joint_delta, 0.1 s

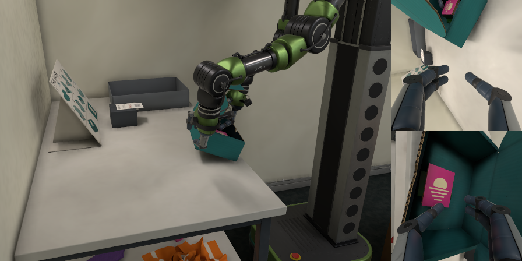R joints -34 -4 91 -2 -75 15, 491 24 895, 74 27 -62, 58 20 79, 39, tips 0 -33 146, 12 23 147, -12 23 147. L joints 16 36 45 10 -84 -104, 650 261 958, 5 -76 -64, -3 64 -76, 30, tips 0 24 145, 12 -22 146, -12 -23 147. Torso joints 778. Base. Camera 933 1226 1375, -26 -89 -38, -96 28 0

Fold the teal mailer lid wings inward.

R497486483483571505505t500496500i500501500m500500500 L501496509500495500501t500500500i500501500m500500500 B500500500
